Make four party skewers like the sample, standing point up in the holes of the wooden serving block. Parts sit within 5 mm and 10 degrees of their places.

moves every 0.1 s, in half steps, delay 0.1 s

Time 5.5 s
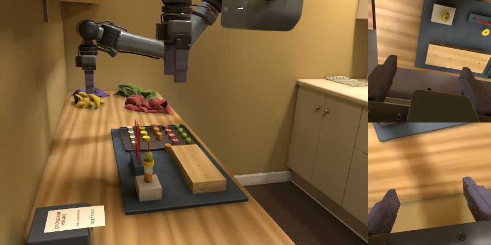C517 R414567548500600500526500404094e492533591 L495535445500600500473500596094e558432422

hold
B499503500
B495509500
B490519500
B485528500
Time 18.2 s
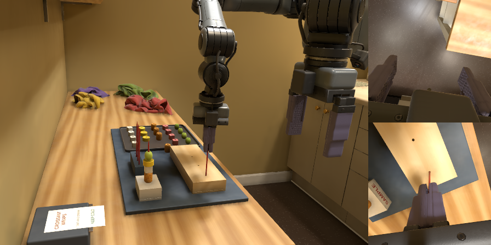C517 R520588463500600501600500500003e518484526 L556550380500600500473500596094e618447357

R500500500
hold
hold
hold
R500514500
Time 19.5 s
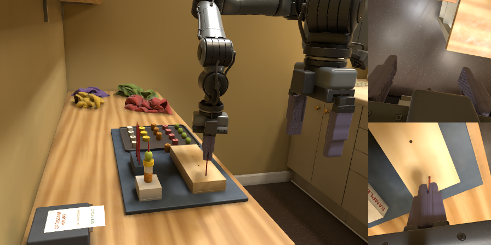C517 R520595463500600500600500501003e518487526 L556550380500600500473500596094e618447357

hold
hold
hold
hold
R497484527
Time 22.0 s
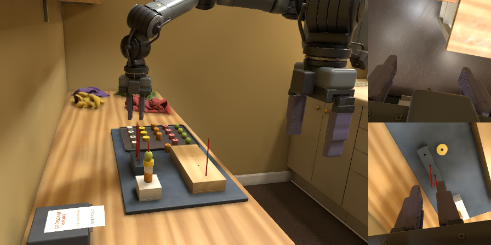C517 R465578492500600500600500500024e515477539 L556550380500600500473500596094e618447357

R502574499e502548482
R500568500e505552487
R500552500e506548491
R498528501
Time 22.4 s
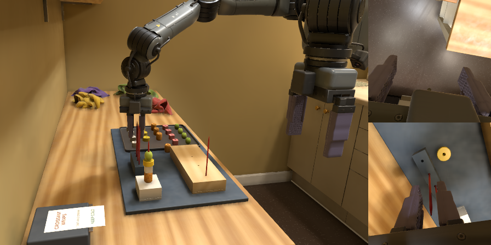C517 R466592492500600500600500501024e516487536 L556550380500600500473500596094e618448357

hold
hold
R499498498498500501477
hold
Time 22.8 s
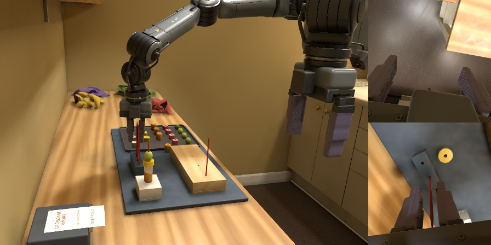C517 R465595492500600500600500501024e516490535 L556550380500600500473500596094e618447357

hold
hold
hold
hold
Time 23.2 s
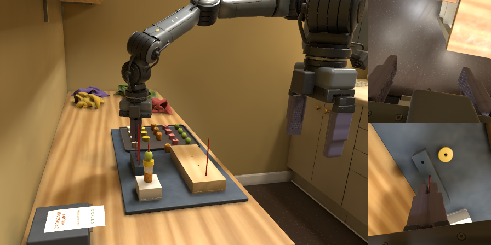C517 R465594492500600500600500501003e516490536 L556550380500600500473500596094e618447357

hold
hold
R500480500
R500460500
R498448501
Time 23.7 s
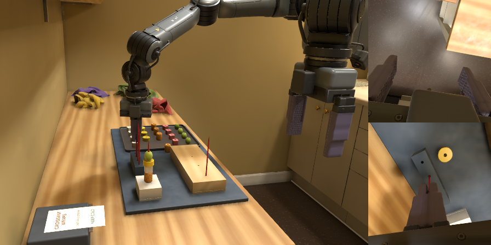C517 R466593492500600500600500501003e516489536 L556550380500600500473500596094e618447357

R506448501502500499500
R532458507504500499500
R562476508507500500500
R579492494510500500500e498476518
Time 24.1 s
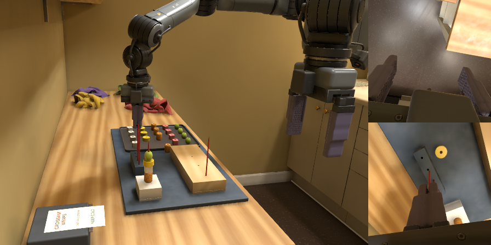C517 R468582492500600501600500501003e515482541 L556550380500600500473500596094e618447357

R581500473512500499500
R582502457512500499500
R587506454512500499500
R589508453510500498500
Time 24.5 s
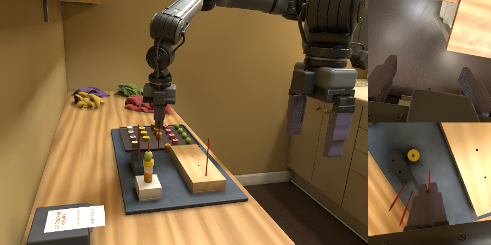C517 R486581488499600509600501501003e515478541 L556550380500600500473500596094e618448357

R587508454509500499500e513496445
R582508460510500500500e517486437
R575508467510500500500e516496445
R561508475507500500500e514496456
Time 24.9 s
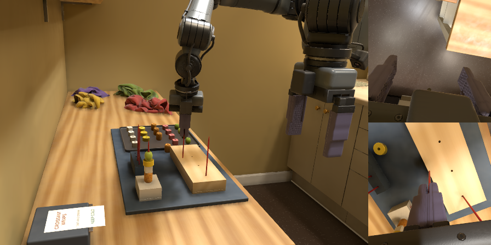C517 R505583478499599517600501501003e517478529 L556550380500600500473500596094e618448357

R545508481504500499500e516492460
R523504491e510494479
R507502500502500499500e503498493
hold
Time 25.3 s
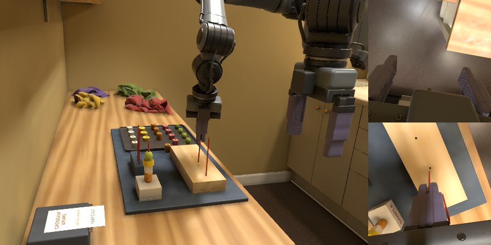C517 R515585474499598521600501501003e520477521 L556550380500600500473500596094e618447357

hold
hold
hold
R501504504
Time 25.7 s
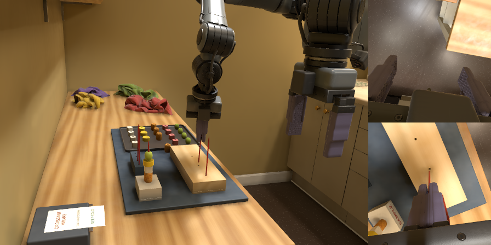C517 R515585474500598522600500501003e520477521 L556550380500600500473500596094e618447357

R501510509497500500500
R500512507
R500510503
R502508499
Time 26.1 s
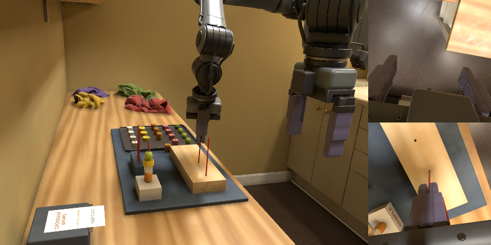C517 R515586475500598520600500501003e519478522 L556550380500600500473500596094e618447357

R502506499
R499504498
R499502498
R500500503493500500500
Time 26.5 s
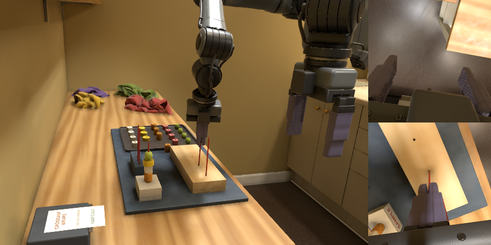C517 R516588475500598520600500501003e520479522 L556550380500600500473500596094e618447357

R500500510484500499500
R500500514480500499500
R502500513481500501500
R500502514483500500500
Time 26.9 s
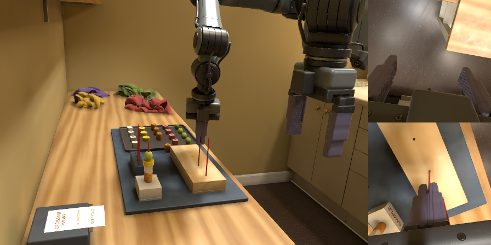C517 R515588477500599511600500501003e517478531 L556550380500600500473500596094e618447357

R499504513484500499500
R500502507490500500500
hold
hold
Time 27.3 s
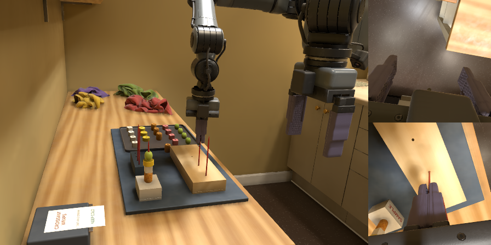C517 R516588480500600500600500501003e515478541 L556550380500600500473500596094e618447357

R500512500
R498526501
R500530500
R500524500
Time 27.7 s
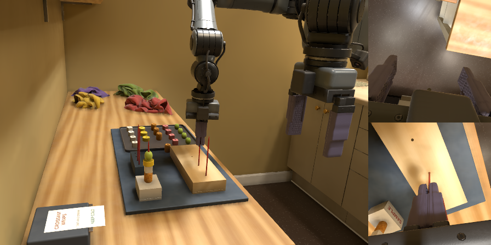C517 R515591480500600500600500501003e515480541 L556550380500600500473500596094e618447357

R500514500
R500506500500500500521e501496494
Re499496496
hold
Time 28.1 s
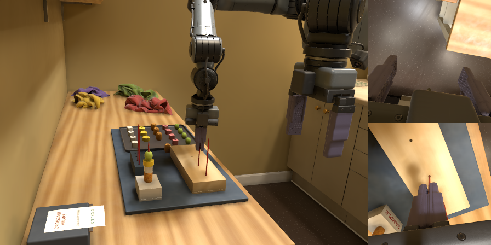C517 R515595480500600500600500501003e515482540 L556550380500600500473500596094e618447357

hold
hold
hold
hold
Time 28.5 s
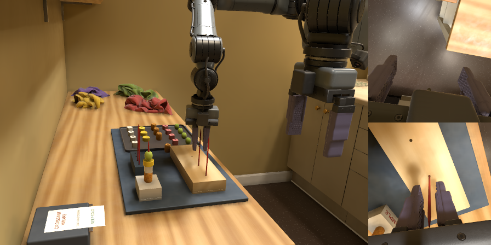C517 R515594480500600500600500501024e515482540 L556550380500600500473500596094e618447357

hold
hold
R500486524
R496474547
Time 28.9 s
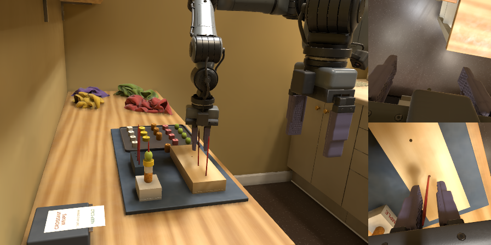C517 R515594480500600500600500501024e515482540 L556550380500600500473500596094e618447357

R482470547
R468468532
R447464515e501470516
R428462501e502472496
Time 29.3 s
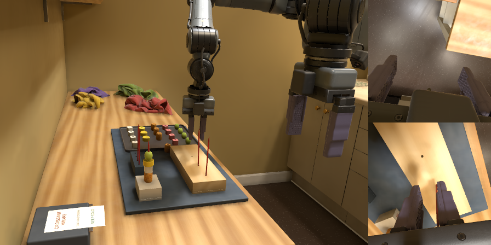C517 R512588488500600500600500501024e514477550 L556550380500600500473500596094e618447357

R417460492e502478486
R413460490e503480481
R411464491e503488473
R408468491e503494466
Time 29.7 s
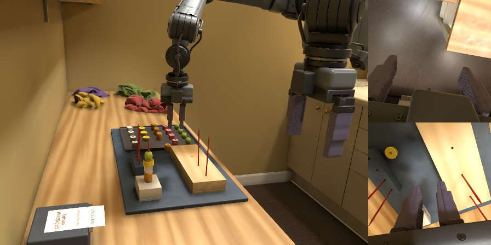C517 R494580488500600500600500501024e515472548 L556550380500600500473500596094e618447357

R408480491e505498458
R414490492
R429494493
R451498495
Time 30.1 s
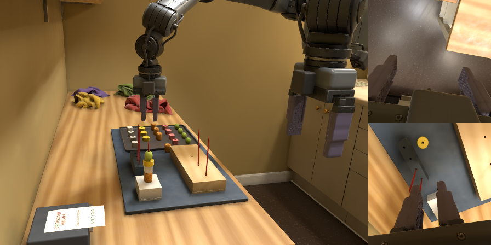C517 R474575486501600500600499501024e516472538 L556550380500600500473500596094e618447357

R474502498
hold
hold
hold
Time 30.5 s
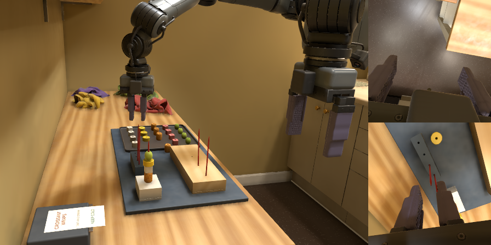C517 R467574485500600500600500501024e516474533 L556550380500600500473500596094e618447357

R498526501500502500500
R500554500e497546492
R502570499e503566491
R500572500
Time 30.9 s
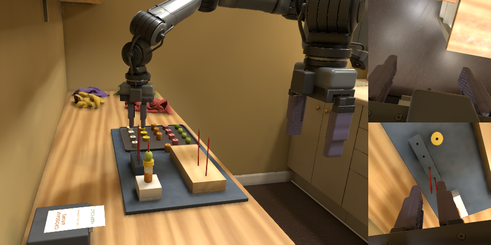C517 R467582485500600500600500500024e516479532 L556550380500600500473500596094e618447357

R500562500
R500546500
R498524501500500503500
hold
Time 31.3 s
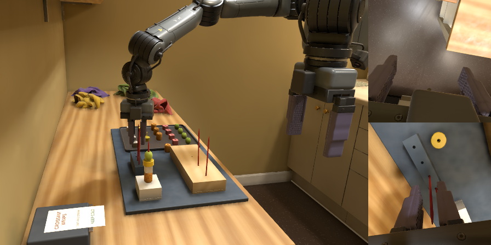C517 R467594485500600500600500500024e517490529 L556550380500600500473500596094e618447357

hold
R500498500500500500476
R500500500
hold
hold
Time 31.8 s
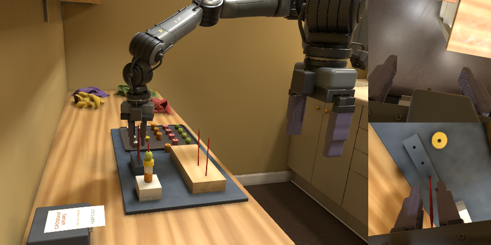C517 R467595485499600500600501500024e517490530 L556550380500600500473500596094e618447357

hold
hold
hold
hold
R500480500
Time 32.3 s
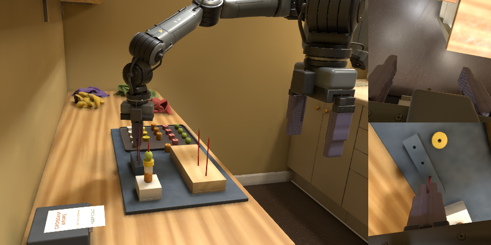C517 R467595485500600500600500500003e517491530 L556550380500600500473500596094e618447357

R500460500
R498448501
R506448501502500499500
R536458509506500498500
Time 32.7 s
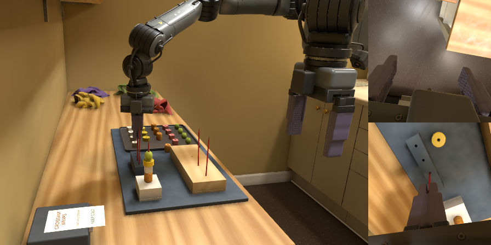C517 R467587485499600500600501500003e516486532 L556550380500600500473500596094e618447357

R567476516510500500500e493458539
R583494518512500499500
R586504511512500499500
R586508508512500499500
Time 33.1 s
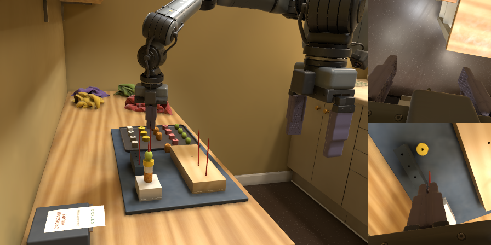C517 R480581488499600506600501500003e515478539 L556550380500600500473500596094e618447357

R586508508513500498500
R586510508513500498500
R585510507512500499500e502502489
R571508507509500499500e502498489
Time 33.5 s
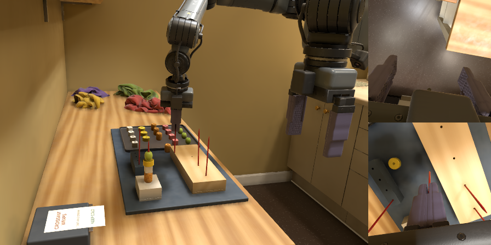C517 R499583490499599515600500500003e515478540 L556550380500600500473500596094e618447357

R552506505509500499500
R528502502
R510502500
hold
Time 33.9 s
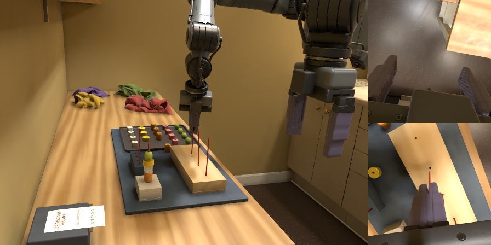C517 R511585491500598521600500500003e515478538 L556550380500600500473500596094e618447357

hold
R500506507
R501512512497498500500
R501512509
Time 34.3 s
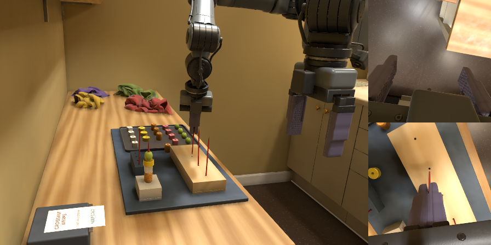C517 R511585492500598521600500500003e515479539 L556550380500600500473500596094e618447357

R500510503500500500500
R498508501
R500506500
R500504497
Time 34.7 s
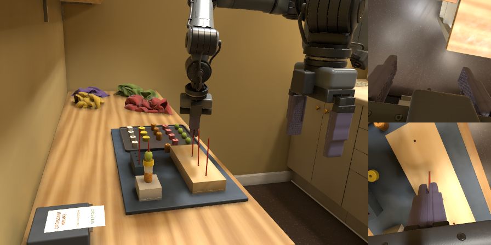C517 R511587493500598521600500501003e515480540 L556550380500600500473500596094e618447357

R499502496
R500500503493500500500
R500500510483500500500
R500500514480500499500
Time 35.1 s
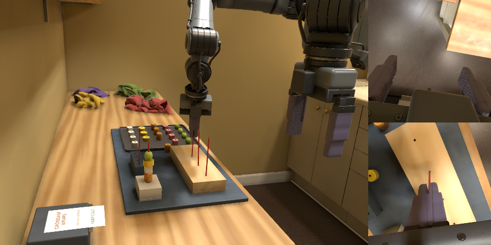C517 R511588493500598519600500501003e515480541 L556550380500600500473500596094e618447357

R502500513481500501500
R499502513483500500500
R499504513484500499500
R500502507490500500500
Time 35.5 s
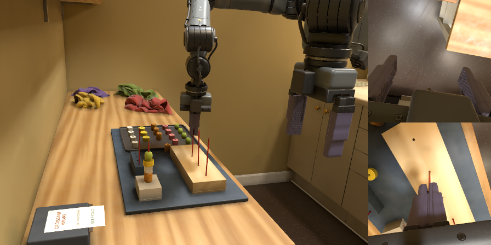C517 R511588496500600504600500501003e514480555 L556550380500600500473500596094e618447357

hold
hold
hold
R501514502
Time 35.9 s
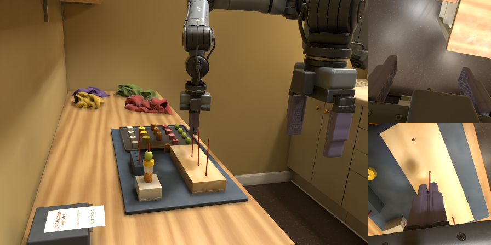C517 R511588497500600500600500501003e514480560 L556550380500600500473500596094e618447357

R501526502
R501530502
R500524503
R501514502
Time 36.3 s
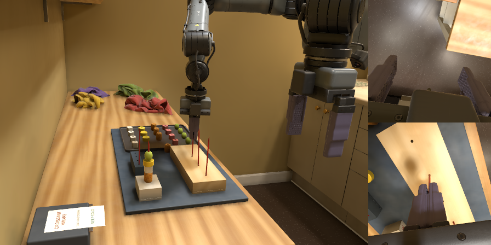C517 R511593497500600500600500501003e514484559 L556550380500600500473500596094e618447357

R500504500500500500521
hold
hold
hold
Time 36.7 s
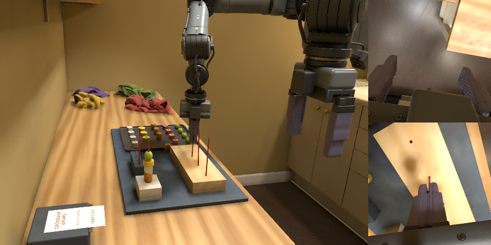C517 R511595497500600499600500501003e514485559 L556550380500600500473500596094e618447357

hold
hold
hold
hold
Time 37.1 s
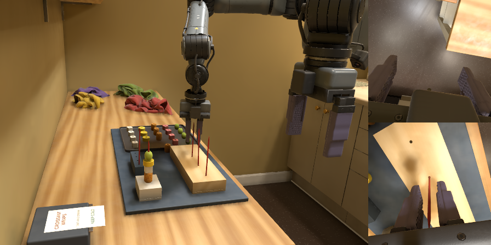C517 R511595497500600500600500501024e514485559 L556550380500600500473500596094e618447357

R499474513e499476513
R499446527
R498428536
R500426534
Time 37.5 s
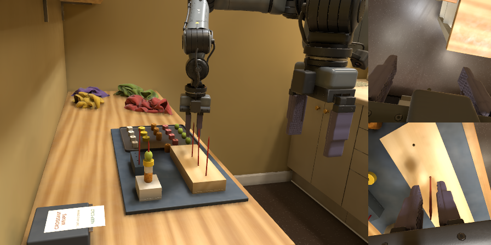C517 R511589500500600500600500501024e514480562 L556550380500600500473500596094e618447357

R490436524
R479454508
R459476483e499480474
R442492462
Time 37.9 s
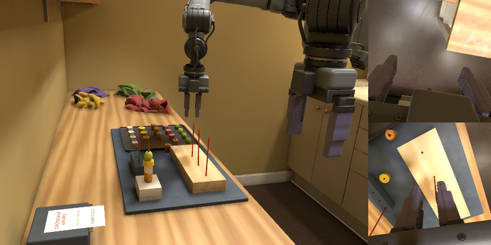C517 R507574504500600499600500501024e516471568 L556550380500600500473500596094e618447357

R427498448
R418502442
R417504441501500502500 L500500500
R417504441
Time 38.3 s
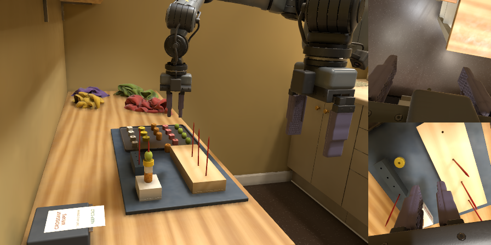C517 R493574494500600500600500501024e514472557 L556550380500600500473500596094e618447357

R418504442
R422502447e511516404
R437502459e515514416
R457502469501500502500
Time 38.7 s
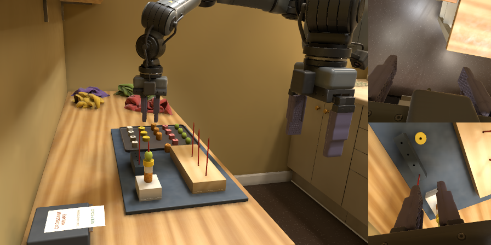C517 R475575482500600500600500501024e515476537 L556550380500600500473500596094e618447357

R478500486
R492500496
hold
hold
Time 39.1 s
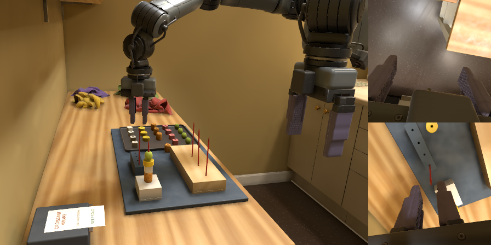C517 R469575478500600501600500501024e518478527 L556550380500600500473500596094e618447357

R503520500
R503542500497500500500
R503564500
R500574500500502500500
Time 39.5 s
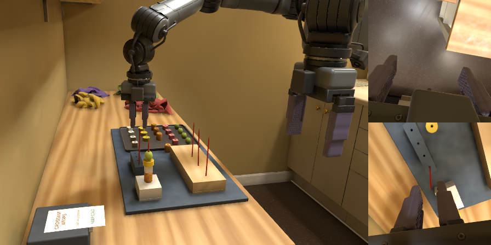C517 R470579478500600500600500501024e518481527 L556550380500600500473500596094e618447357

R502570499
R502552499
R498528501
hold
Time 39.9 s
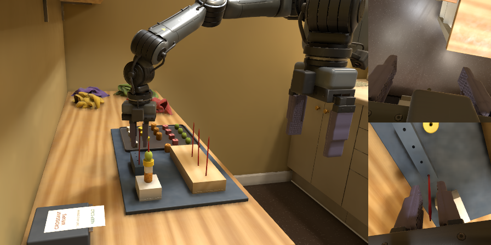C517 R470594478500600500600500500024e519491523 L556550380500600500473500596094e618447357

hold
R498498501500500500476
hold
R500500500
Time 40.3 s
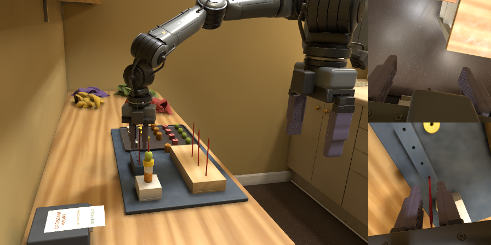C517 R469595478500600500600500500024e520492523 L556550380500600500473500596094e618447357

hold
hold
hold
hold
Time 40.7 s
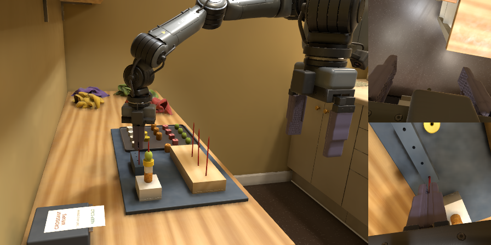C517 R469595478500600500600500500003e520492523 L556550380500600500473500596094e618447357

hold
hold
hold
R500480500
